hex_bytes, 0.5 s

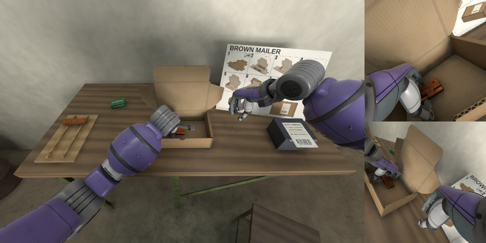R 200 368 366, 0 100 0, -43 0 90, 21, tips 15 29 125, 21 65 126, 4 64 125, -13 65 121. L -37 495 388, 0 100 3, 1 3 -100, 28, tips 16 -17 107, 17 -77 108, 6 -44 67, -10 -41 59. Base. Head 0 48. Camera 1306, 0 74 67, 100 0 0

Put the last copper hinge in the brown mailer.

800800800800800800C968008008008008008008008008008008008008007FF7657F1800800AEC80080080080080080080080283180180A835800800800800800
